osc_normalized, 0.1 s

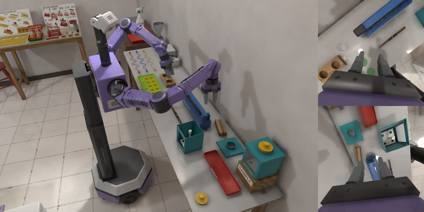R 534 -447 287, -2 -10 -100, -98 20 0, 42. L 483 -6 232, 21 -27 -94, -79 -61 0, 40. Base. Camera -100 -1341 1113, 27 73 -62, 93 -37 -4

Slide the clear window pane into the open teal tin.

[0.087, 0.008, -0.075, 0.016, -0.006, -0.030, 0.00, 0.000, 0.000, 0.000, 0.000, 0.000, 0.000, 0.14, 0.000, 0.000, 0.000]
